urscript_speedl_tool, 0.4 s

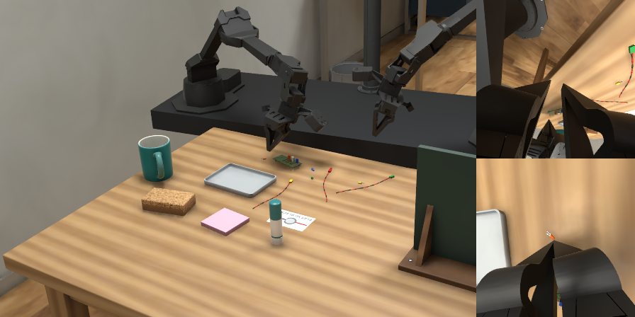R 31 759 1643, -35 94 1, 44 15 88, 0. L 293 717 1615, -40 91 3, -23 -7 -97, 16. Camera 791, -3 43 90, 100 7 0

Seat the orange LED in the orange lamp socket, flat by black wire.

speedl(in_tool([0.017, -0.020, 0.014, -0.49, -0.43, 1.38]), a=5) # right
rq_move(255) # right
speedl(in_tool([0.000, 0.000, 0.000, 0.00, 0.00, 0.00]), a=5) # left
rq_move(195) # left
